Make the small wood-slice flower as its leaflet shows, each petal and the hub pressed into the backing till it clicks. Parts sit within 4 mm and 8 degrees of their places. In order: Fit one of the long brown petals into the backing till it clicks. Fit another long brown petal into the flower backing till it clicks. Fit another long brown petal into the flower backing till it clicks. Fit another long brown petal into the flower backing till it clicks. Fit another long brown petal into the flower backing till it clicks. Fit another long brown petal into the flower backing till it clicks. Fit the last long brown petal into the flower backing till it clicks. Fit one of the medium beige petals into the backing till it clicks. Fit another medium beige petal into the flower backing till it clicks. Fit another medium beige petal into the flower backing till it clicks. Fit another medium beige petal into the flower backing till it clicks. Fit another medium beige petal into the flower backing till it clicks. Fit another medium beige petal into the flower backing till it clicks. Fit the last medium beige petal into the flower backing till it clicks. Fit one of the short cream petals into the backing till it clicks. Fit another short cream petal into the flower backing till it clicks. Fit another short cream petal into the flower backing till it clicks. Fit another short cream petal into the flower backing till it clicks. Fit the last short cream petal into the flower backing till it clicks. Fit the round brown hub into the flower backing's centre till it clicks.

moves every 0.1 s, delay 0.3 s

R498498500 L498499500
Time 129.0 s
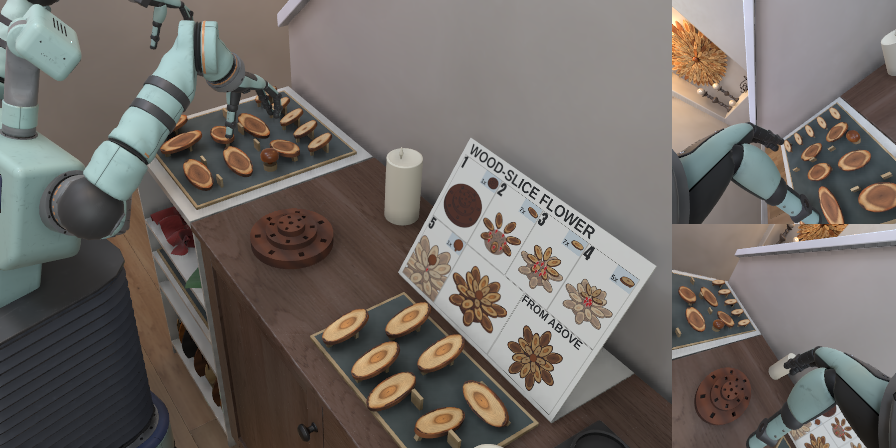C538 R462663535500600500569500573081t513490603i518589604m503590605e410659468 L414661617500600500431500427081t513510603i518411604m503410605e341642643

hold
R500497499501501499500
R502496499501501497500e506505499
R503494499502502495500e510508498
R505491498504503494500e511510497
R506488499505504492500e514512497
R508485500506505489500e517514497
R511482501508505487500e521516499
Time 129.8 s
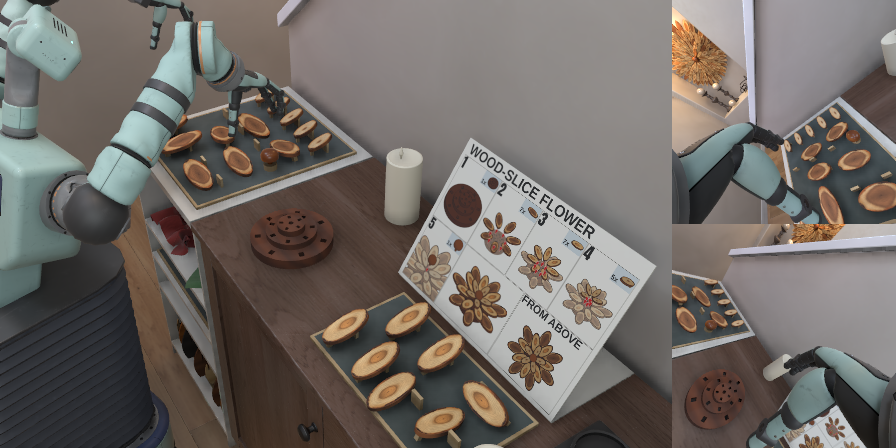C538 R464661534506600504571493570081t513490603i518589604m503590605e412663467 L414662617500600500431500427081t513510603i518411604m503410605e341642643

R514478504509505484500e524517502
R517476510508504481500e527515506
R520478518505501479500e528511510
R523482527501498475500
R525488537495494471500
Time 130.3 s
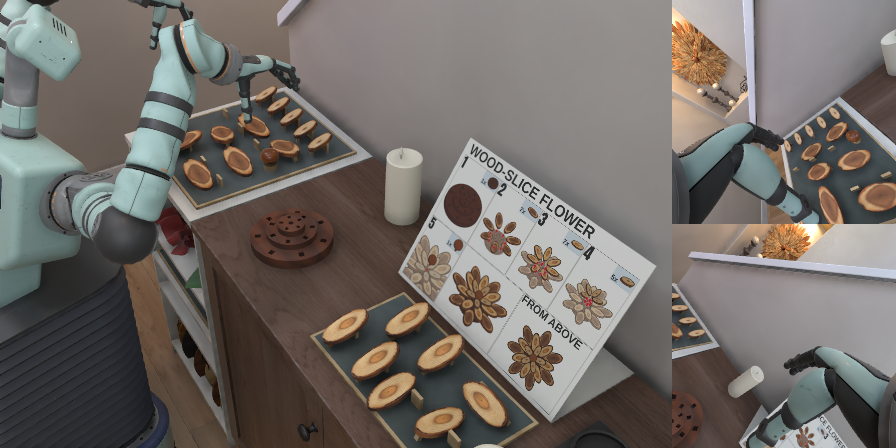C538 R473651536533593517571464561081t513490603i518589604m503590605e424671467 L414662617500600500431500427081t513510603i518411604m503410605e341642643

R526496546488490468500 L498498500
R524505555482486464500
R518513563477482460500
R507521569473478456500
R493530574472474453500
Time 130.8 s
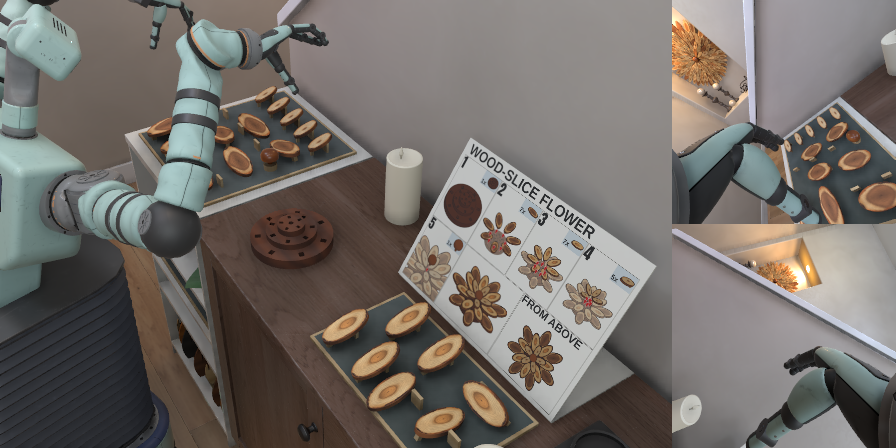C538 R489646559576564514533444576081t513489603i518589604m503590605e438674476 L414661617500600500431500427081t513510603i518411604m503410605e341642643

R478535574473470450500
R462537570475467447500
R449536562478465444500
R440530552483465441500
R436521541490466438500
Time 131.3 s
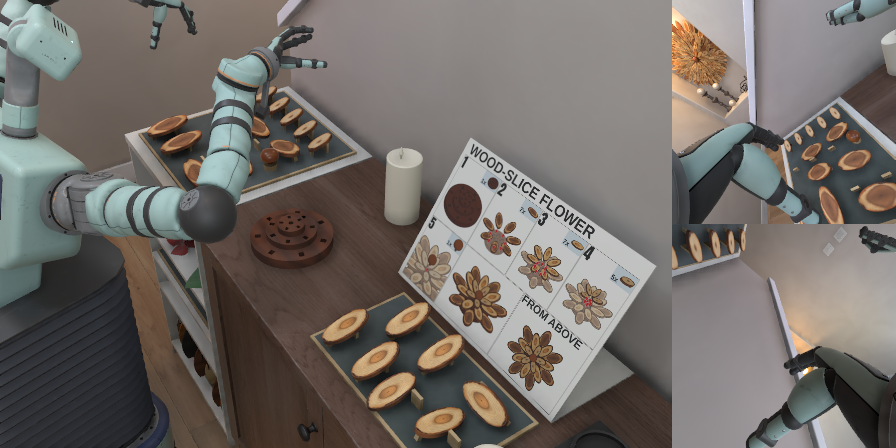C538 R483660599590494544456497590081t513489603i518589604m503590605e450677488 L414661617500600500431500427081t513510603i518411604m503410605e341642643

R436514530495468435500
R440511521500470433500e510499523
R447512515502472432500e510501524
R455517511503474432500e508497525
R465524508503476434500
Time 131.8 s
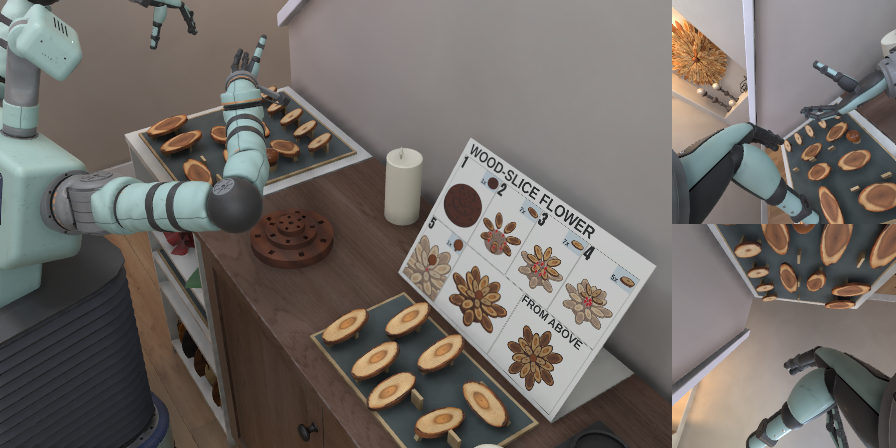C538 R448669621502442581460574554081t513489603i518589604m503590605e457680500 L414661617500600500431500427081t513510603i518411604m503410605e341642643

R475530505502476436500
R486534503500477439500
R497536502498478442500e501488523
R508534501496480445500
R516529499494482448500
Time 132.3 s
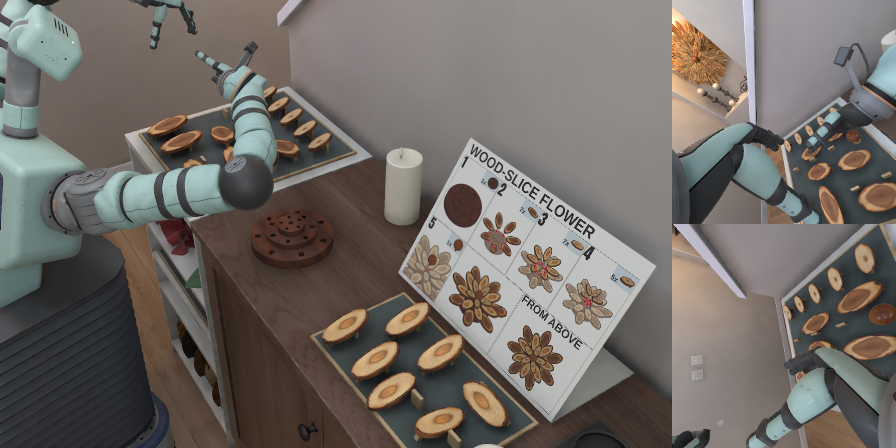C538 R428686625418497557537573557081t513489603i518589604m503590605e460678512 L414661617500600500431500427081t513510603i518411604m503410605e341642642

R523523499493484452500
R527516498492486457500
R529510497491488461500
R529504497490491465500
R526500497491493470500
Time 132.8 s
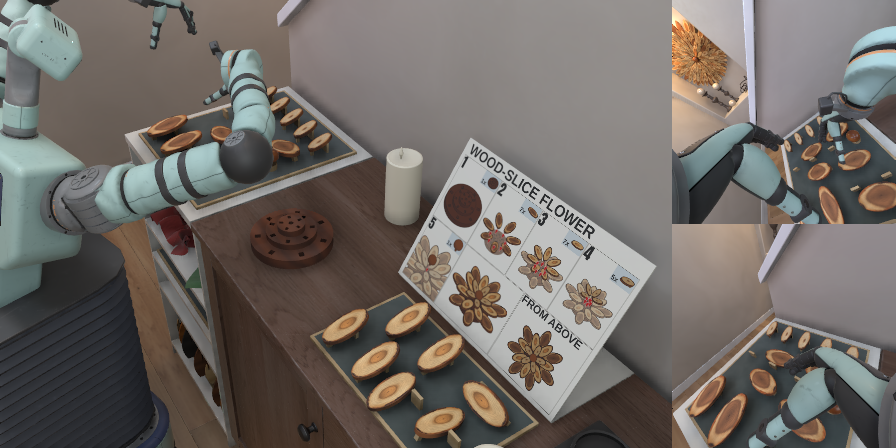C538 R440705623440576525565528571081t513489603i518589604m503590605e459671521 L414661617500600500431500427081t513510603i518411604m503410605e341642642

R523496497492494474500e498494511
R520494498493496479500
R516494498494497484500
R511495498496498488500
R506495499497499492500
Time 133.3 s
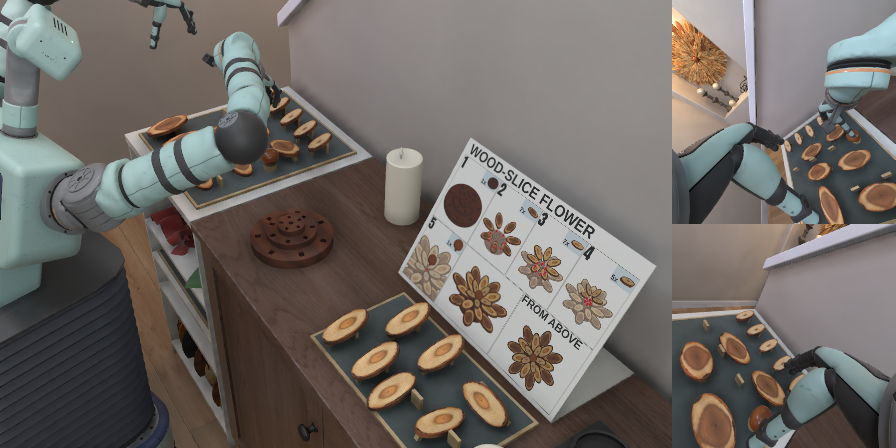C538 R456706621487599505563504577081t513489603i518589604m503590605e457665526 L414661617500600500431500427081t513510603i518411604m503410605e341641642

R502497499498500496500
R499498500
hold
hold
hold
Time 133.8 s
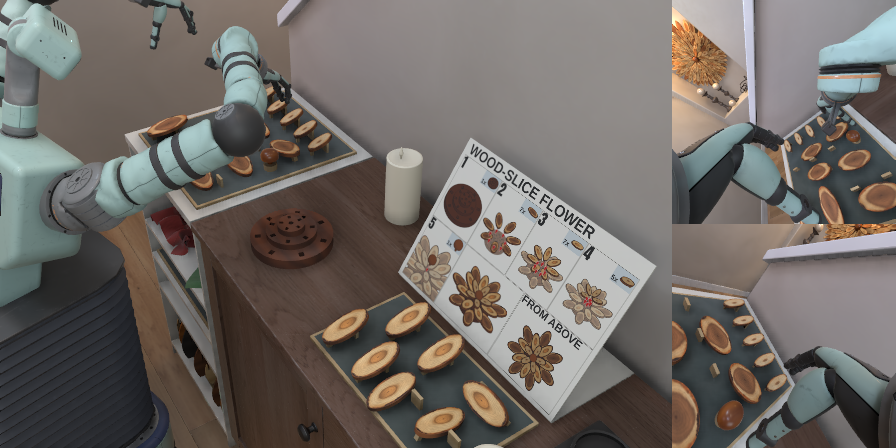C538 R461705620500600500562500578081t513489603i518589604m503590605e456663528 L414661617500600500431500427081t513510603i518411604m503410605e341641642

hold
R498498500
R497497499
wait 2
R498498500
hold
Le504505503
Le510511505
Le514516507
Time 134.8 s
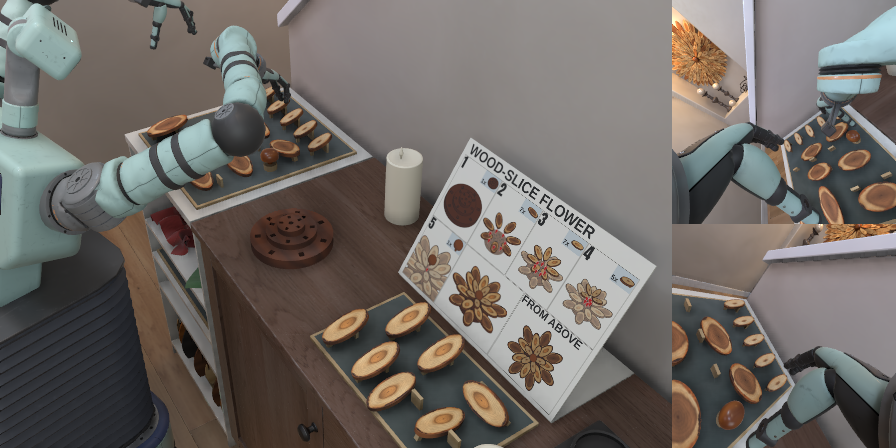C538 R460704620500600500562500578081t513489603i518589604m503590605e456663528 L414661617500600500431500427081t513510603i518411604m503410605e341641643

Le515518508
L494502505e509516512
L488506511e498513518
L481511520e487512525
L475515527e480515531
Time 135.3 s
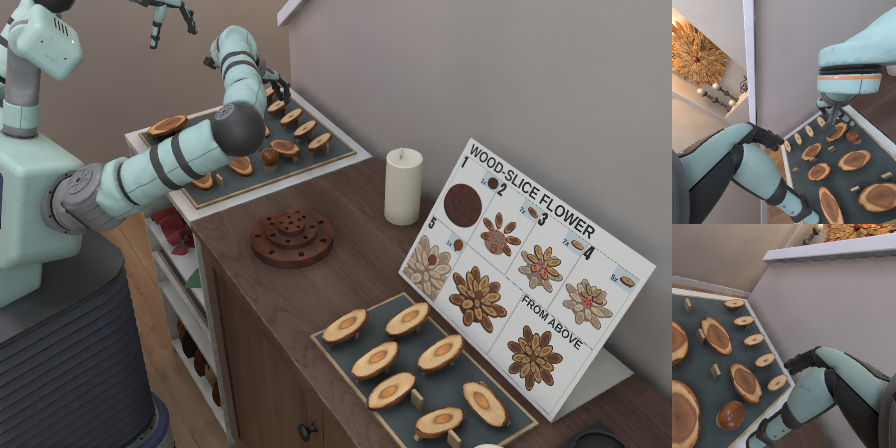C538 R460704620500600500562500578081t513489603i518589604m503590605e456663528 L414662618500600500431500427081t513510603i518411604m503410605e346648646

L470519533e474519535
L467521536e469523536
L466521537e467526534
L466522538e465527530
L466521537e463529527
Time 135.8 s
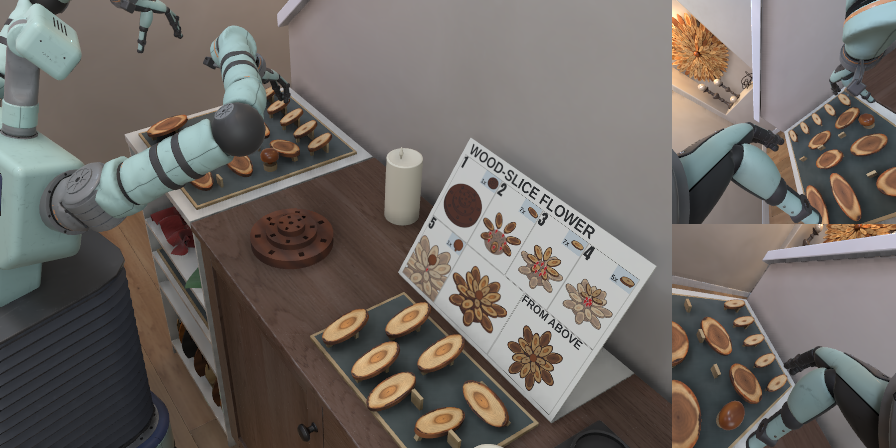C538 R460704620500600500562500578081t513489603i518589604m503590605e456663528 L400672634501600500431501427081t513510603i518411604m503410605e333656663

L465522537e462533524
L464522536
L464523535
Re500500503 L463522532e455532510
Re500500503 L461522530e452532504
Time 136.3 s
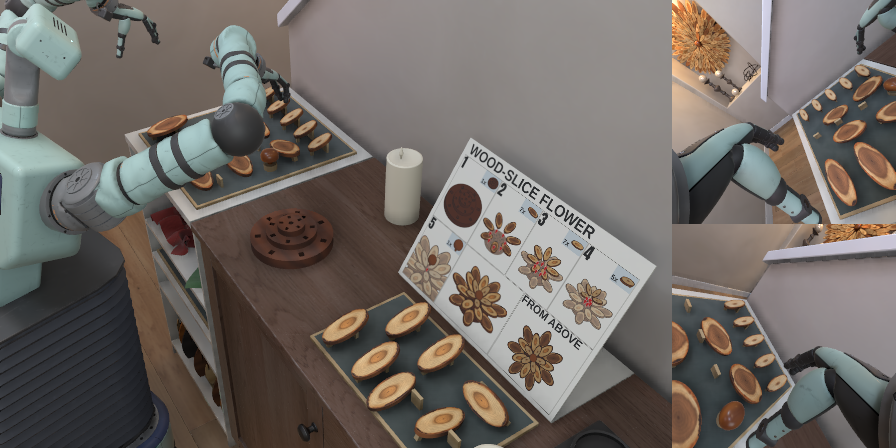C538 R460704620500600500562500578081t513489603i518589604m503590605e456663528 L381685655501600500431501427081t513510603i518411604m503410605e310673678

Re500500504 L459523528e448529498
Re500500504 L458523526e444525491
L460521522e447517485
L465518517e454512482
L468517514e465522486
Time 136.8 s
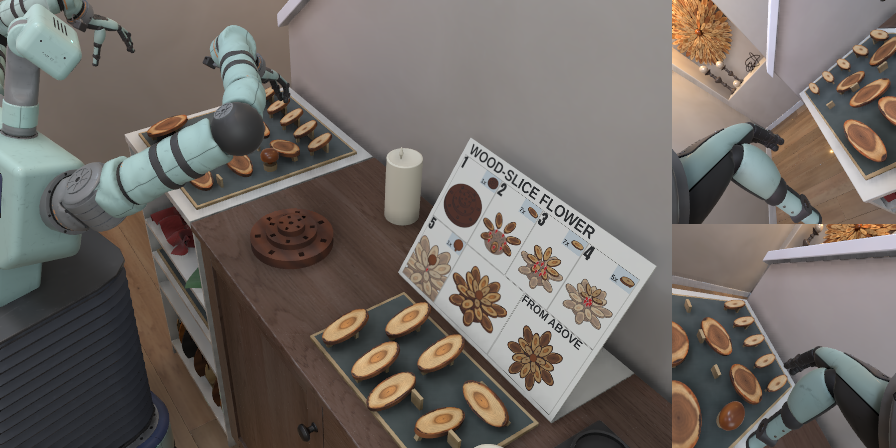C538 R460704621500600500562500578081t513489603i518589604m503590605e456663528 L359699672501600500431501427081t513510603i518411604m503410605e280688678

L463519514500500501500e474543490
L457522515e479559490
L452522515e480559484
L451524513e483557479
L451523511e486552475
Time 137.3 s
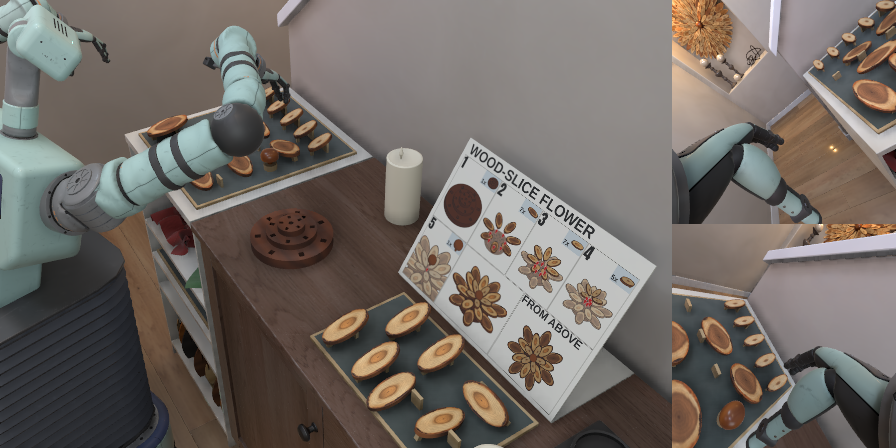C538 R460704621500600500562500578081t513489603i518589604m503590605e456663528 L339710681501600500431501428081t513510603i518411604m503410605e261708670

L452524511e488546472
L453524511e486537469
L453524511e488532468
L452524511e490528468
L452525510e494526470
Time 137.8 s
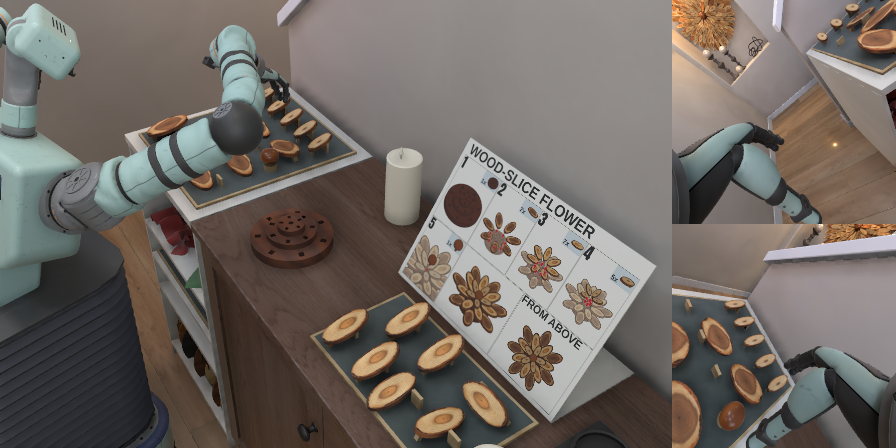C538 R460704621500600500562501578081t513489603i518589604m503590605e456663528 L312723688501600500431501428081t513510603i518411604m503410605e252736654

L452526506e495523470
L454528502e499523471
L456530495e501523469
L459532488e501521465
L465533478e505523461
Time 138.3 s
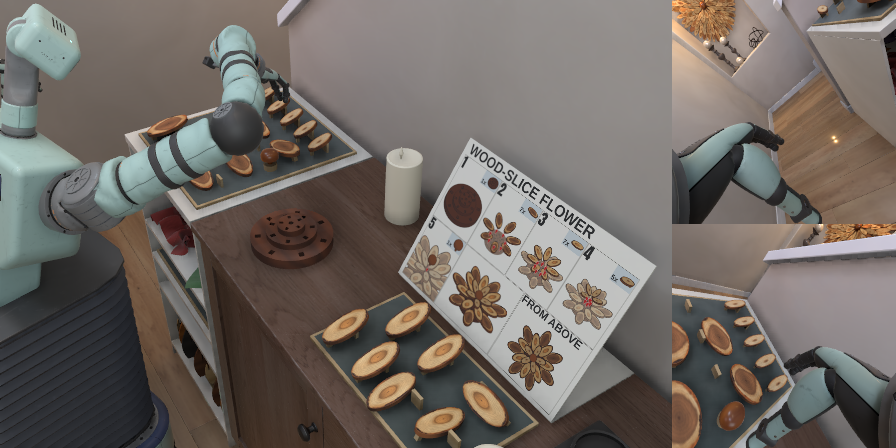C538 R460704621500600500562500578081t513489603i518589604m503590605e456663528 L285738693501600501431501427081t513510603i518411604m503410605e248750636

L473533468e511525459
L483531460499500500500e514523455
L491528455e512517448
L496524456e514513449
L499521461
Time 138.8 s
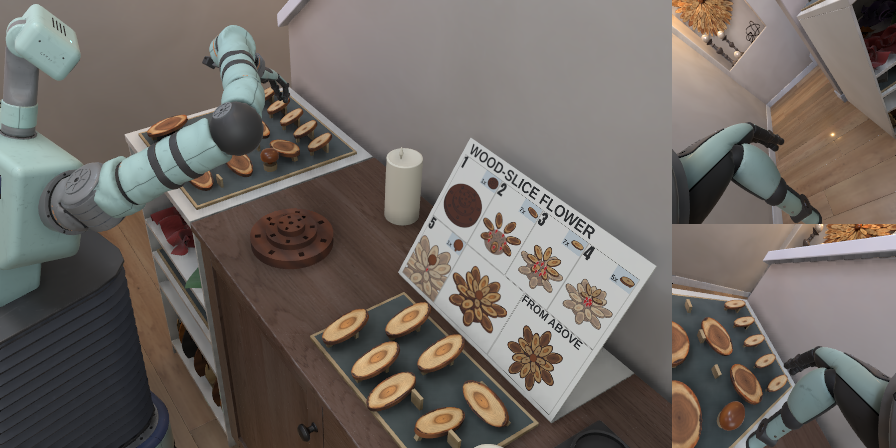C538 R460704621500600500562501578081t513489603i518589604m503590605e456663528 L267756679500600501432501427081t513510603i518411604m503410605e252763613

L500516470
L501511479
L501506488
hold
L501500499
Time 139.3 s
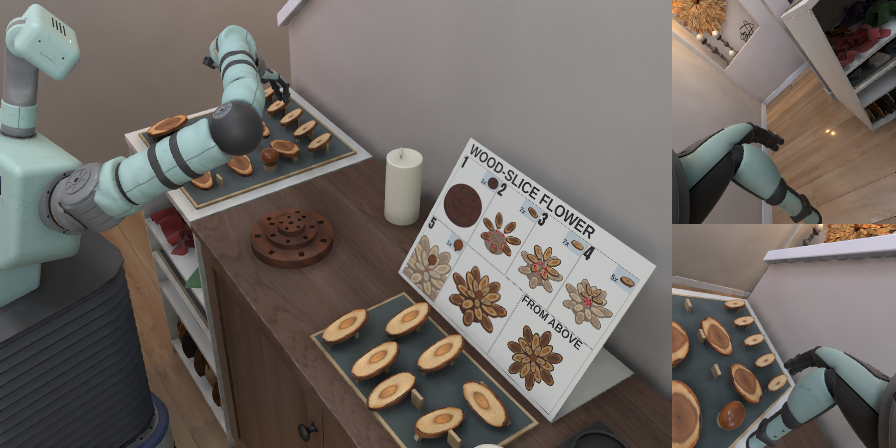C538 R460704621500600500562501578081t513489603i518589604m503590605e456663528 L265766661500600501432500427081t513510603i518411604m503410605e260768591

hold
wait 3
L499498499
hold
hold
R500498499 L500498499
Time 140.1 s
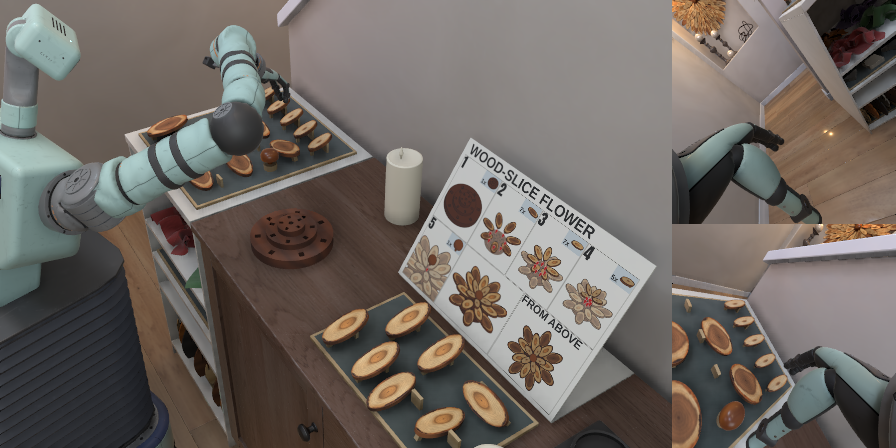C538 R460704621500600500562500578081t513489603i518589604m503590605e456663528 L266767660500600500431500427081t513510603i518411604m503410605e260768590

R499492498501500499500e502501500 L500493499e482481485
R498482498e501495499 L500485499501500499500e461452468
R497474497e498485500 L498477498e452433466
R498471497e496482501 L498474498e452425474
R500475499e496482501 L499475499e457427484
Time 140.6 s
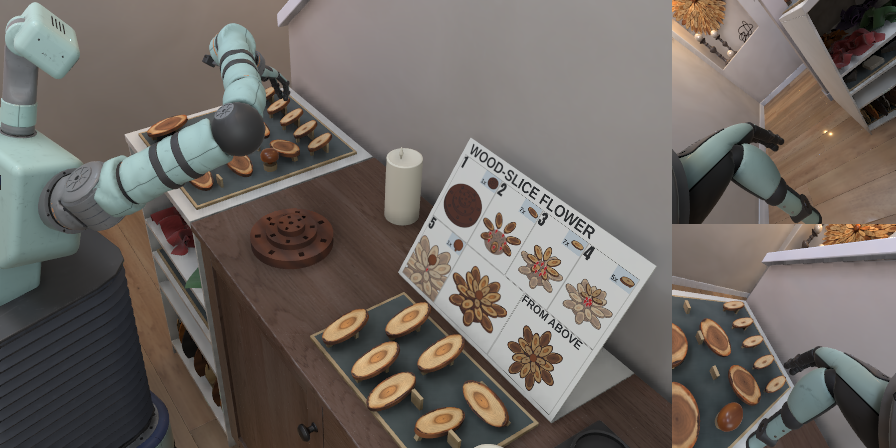C538 R460700621501600500562499578081t513489603i518589604m503590605e456662528 L266763660501600500431500427081t513510603i518411604m503410605e251758583

R501481501e496483501 L500479500e466436491
R501485502e497485501 L500482500e470438496
R501490501e497487501 L500487500500500500500e474441500
R501498500500500500500e499493501 Le480453503
Re501501502
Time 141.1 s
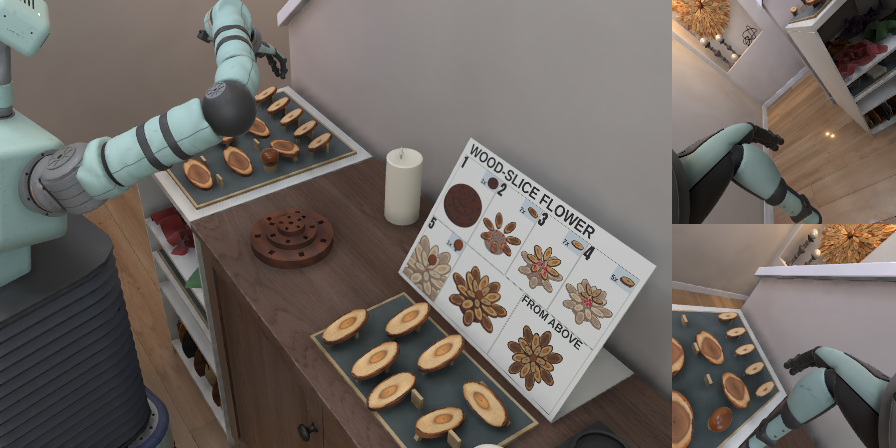C538 R459688620500600500562500578081t513489603i518589604m503590605e454652528 L266751660501600500431501427081t513510603i518411604m503410605e228718575

L500499499
hold
hold
R499497498 B500501499
B504507495
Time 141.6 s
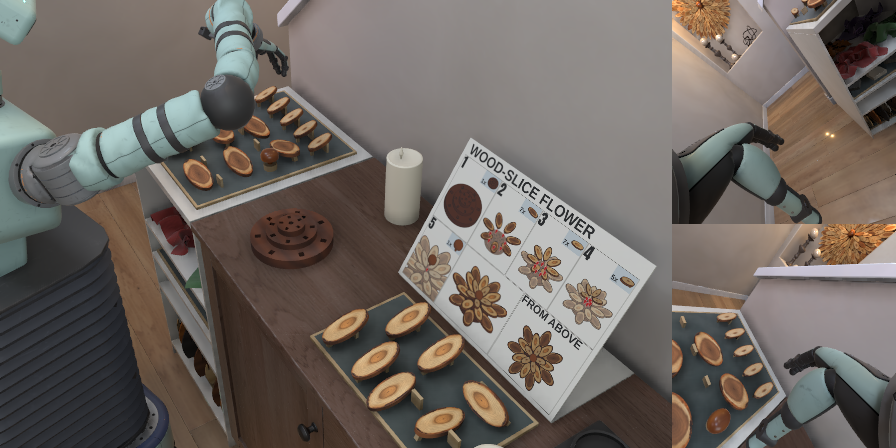C538 R460688621500600500562500578081t513489603i518589604m503590605e454651528 L266750660500600500431500427081t513510603i518411604m503410605e223707576

B510517486
B516528477
B522538469
B527545463
B530550459
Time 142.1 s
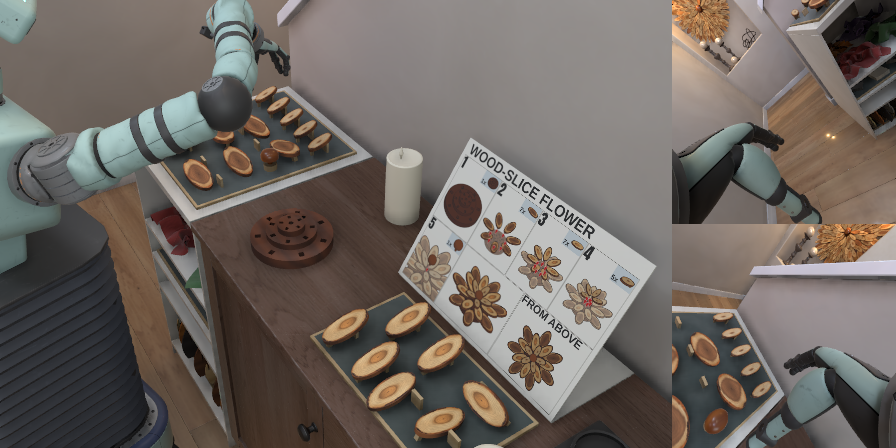C538 R461687621500600501565499576081t513489603i518589604m503590605e451651531 L268749669500600501428501430081t513510603i518411604m503410605e222707588

B530551458
B529549460
B526544464
B521537470
B515527478
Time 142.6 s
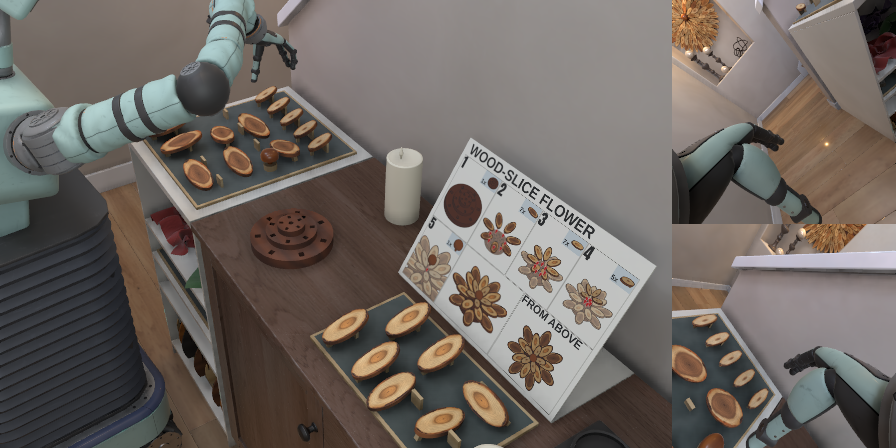C538 R464688632501600500576500565081t513489603i518589604m503590605e440651542 L281750708501600500419500442081t513510603i518411604m503410605e223707633

B509515487
hold
hold
hold
hold
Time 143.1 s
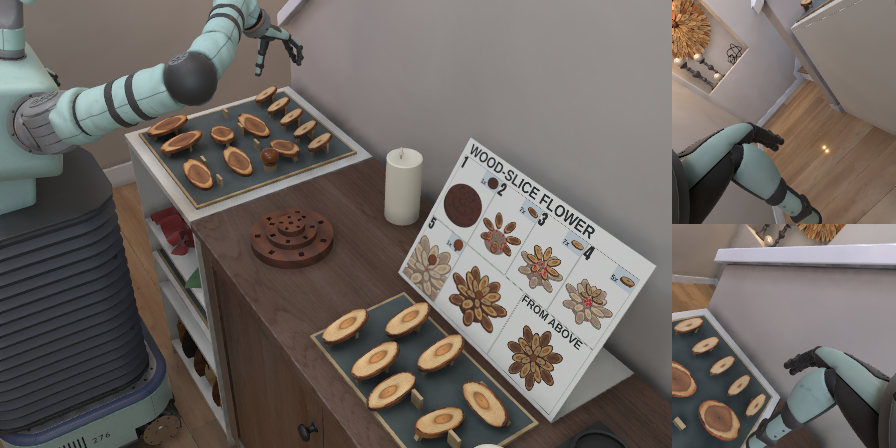C538 R466688636501600500581500559081t513489603i518589604m503590605e435650547 L289750724501600500415500448081t513510603i518411604m503410605e226706653

hold
hold
hold
hold
hold
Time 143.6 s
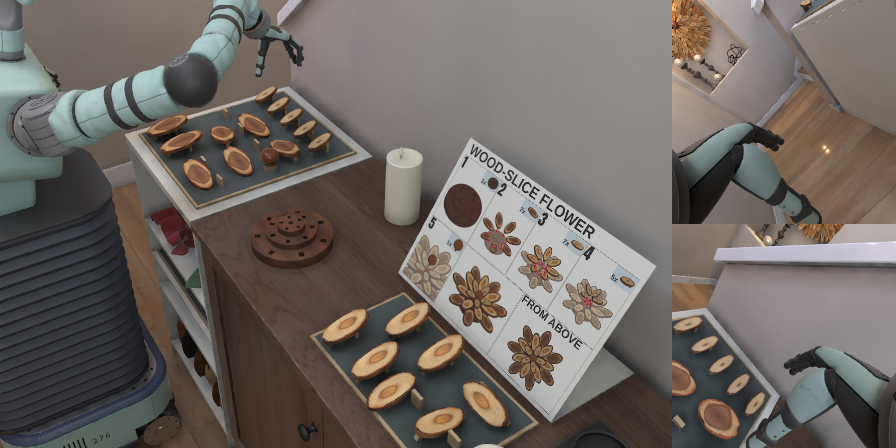C538 R466688635500600500581500559081t513489603i518589604m503590605e436650547 L289750724501600500415500448081t513510603i518411604m503410605e226707654

hold
R499506500500500499500t500504501i500496501m500496500
R499515500499500498500t500511503i500493502m500496501
R499523499498500498500t500501500i500499500m500498500
R499530499498500497500t500501500i500499500m500498500
